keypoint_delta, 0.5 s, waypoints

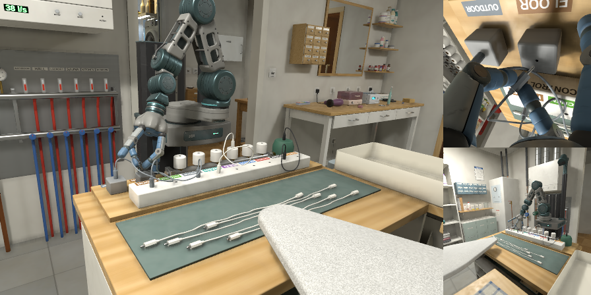R -232 304 851, -16 87 -47, 95 1 -31, 8, tips 0 -13 157, 98 0 155, 0 14 157, -106 0 152. Base. Camera 1180, 1 28 96, 100 -4 0

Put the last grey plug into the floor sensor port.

R500514502509499497494499503t500507496i499500500m500490495r500500500 B500500500
